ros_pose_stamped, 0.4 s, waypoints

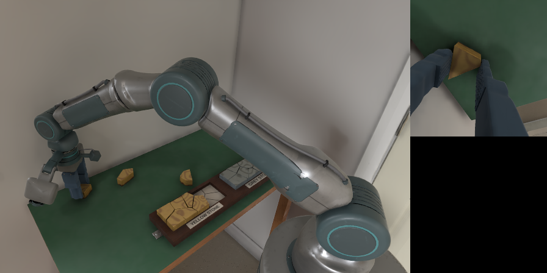R 713 164 25, 0 0 -100, -55 84 0, 39. Base. Camera 98 477 643, 42 -72 -55, -84 -53 5
pose: {position: {x: 0.7132, y: 0.1640, z: 0.0245}, orientation: {x: -0.287, y: 0.958, z: 0.000, w: 0.002}}
gripper: {position: 0.0390}
base: {forward: 0.0000, left: 0.0000, turn_left: 0.000}

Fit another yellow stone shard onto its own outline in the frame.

pose: {position: {x: 0.7074, y: 0.1606, z: 0.0501}, orientation: {x: -0.266, y: 0.964, z: 0.001, w: 0.005}}
gripper: {position: 0.0316}
base: {forward: 0.0000, left: 0.0001, turn_left: 0.000}
